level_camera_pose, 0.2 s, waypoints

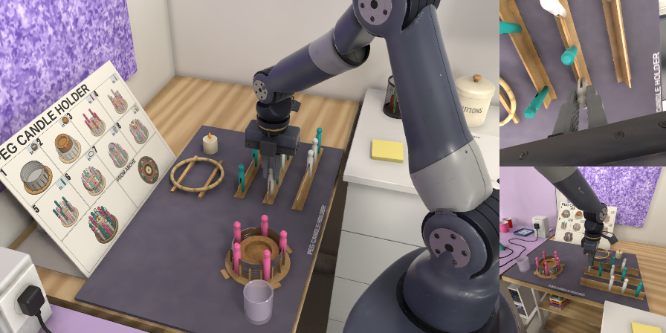R 45 684 882, -1 100 0, 95 1 -30, 13. Base. Camera 1567, 0 60 80, 100 1 0
R511671471499600500595501470013 B500500500

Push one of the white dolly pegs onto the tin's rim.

R511663470499600500594501467010
